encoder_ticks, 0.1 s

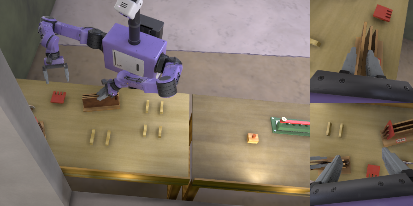R joints 116 84 98 126 75 102 -23, 432 -268 311, 43 29 -85, 61 -79 4, 94. L joints 123 16 63 140 28 51 82, 320 -95 125, 40 -61 -69, -85 -53 -2, 26. Torso joints 709. Base. Camera 1200 557 1666, -53 -18 -83, -40 91 6
3369,3000,3167,3481,2902,3211,1784,94,3452,2234,2767,3636,2365,2623,2977,26,709,0,0,2048

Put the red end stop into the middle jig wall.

3368,2997,3165,3477,2899,3217,1780,94,3455,2235,2769,3635,2371,2621,2974,26,709,0,0,2048
